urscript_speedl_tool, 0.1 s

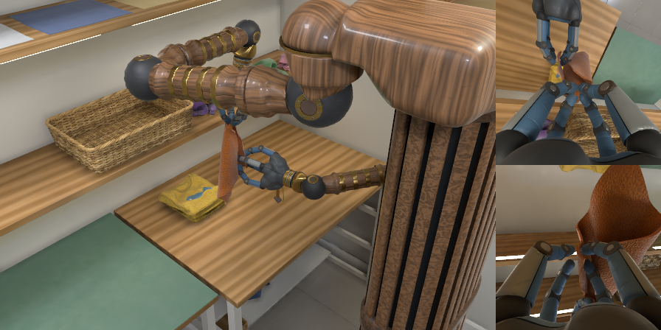R -40 924 1421, -81 0 59, -42 -70 -58, 28, tips 0 -23 179, 24 0 179, 0 24 179, -24 0 179. L -69 738 1388, -19 98 -9, 32 -3 -95, 6, tips 0 13 178, 14 -1 179, 0 -13 180, -14 0 178. Base. Camera 1196, -2 55 83, 100 3 0

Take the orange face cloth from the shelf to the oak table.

speedl(in_tool([0.000, 0.001, -0.013, 0.00, 0.00, 0.00]), a=5) # right
rq_move(229) # right
set_thumb([0.000, 0.031, 0.001]) # right
set_index([-0.035, 0.000, 0.002]) # right
set_middle([0.000, -0.025, 0.002]) # right
set_ring([0.025, 0.000, 0.002]) # right
speedl(in_tool([0.000, 0.000, 0.000, 0.00, 0.00, 0.00]), a=5) # left
rq_move(255) # left
set_thumb([0.000, 0.000, 0.000]) # left
set_index([0.000, 0.000, 0.000]) # left
set_middle([0.000, 0.000, 0.000]) # left
set_ring([0.000, 0.000, 0.000]) # left
set_base([0.000, 0.000, 0.00])
